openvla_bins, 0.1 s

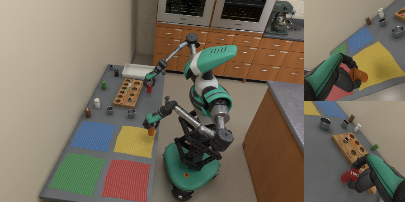R -20 -127 1910, -6 78 62, -97 11 -22, 33, tips 15 21 124, 24 69 126, 6 70 125, -10 41 57, -22 41 52. L -4 162 1416, -7 79 61, 100 6 3, 33, tips 15 -20 124, 23 -67 125, 6 -68 126, -10 -43 56, -22 -42 51. Base. Camera 1190, 7 -78 -62

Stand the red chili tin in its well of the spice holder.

123 121 119 128 129 129 48 128 129 128 128 127 128 128 128 128 127 129 128 128 128 128 128 128 128 128 128 128 47 128 128 128 128 128 128 128 128 128 128 128 128 128 128 128 128 128 128
